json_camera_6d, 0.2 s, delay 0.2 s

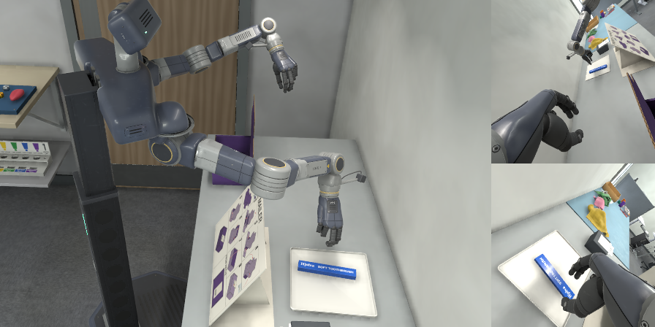R 266 226 1481, -10 71 69, 10 70 -71, 45, tips 15 17 124, 24 76 126, 6 77 126, -10 41 66, -21 39 59. L 149 -297 1807, 13 85 50, -45 -40 80, 29, tips 15 -25 124, 24 -69 125, 7 -69 125, -10 -40 66, -22 -40 59. Base. Camera 2001, 4 -80 -60
{"right": {"position": [0.266, 0.226, 1.481], "rotation": [0.990, -0.004, 0.142, 0.104, 0.701, -0.706], "gripper": 0.045, "thumb": [0.015, 0.017, 0.124], "index": [0.024, 0.076, 0.126], "middle": [0.006, 0.077, 0.126], "ring": [-0.010, 0.041, 0.066], "little": [-0.021, 0.039, 0.059]}, "left": {"position": [0.149, -0.297, 1.807], "rotation": [-0.884, 0.331, -0.331, -0.449, -0.400, 0.799], "gripper": 0.029, "thumb": [0.015, -0.025, 0.124], "index": [0.024, -0.069, 0.125], "middle": [0.007, -0.069, 0.125], "ring": [-0.010, -0.040, 0.066], "little": [-0.022, -0.040, 0.059]}, "base": [0.000, 0.000, 0.000]}

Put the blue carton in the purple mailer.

{"right": {"position": [0.274, 0.293, 1.488], "rotation": [0.989, 0.119, -0.086, -0.140, 0.601, -0.787], "gripper": 0.045, "thumb": [0.015, 0.017, 0.125], "index": [0.024, 0.077, 0.126], "middle": [0.006, 0.077, 0.126], "ring": [-0.010, 0.041, 0.066], "little": [-0.021, 0.040, 0.059]}, "left": {"position": [0.149, -0.297, 1.808], "rotation": [-0.884, 0.330, -0.332, -0.450, -0.399, 0.799], "gripper": 0.029, "thumb": [0.015, -0.024, 0.124], "index": [0.024, -0.069, 0.125], "middle": [0.007, -0.069, 0.125], "ring": [-0.010, -0.040, 0.066], "little": [-0.021, -0.040, 0.060]}, "base": [0.000, 0.000, 0.000]}
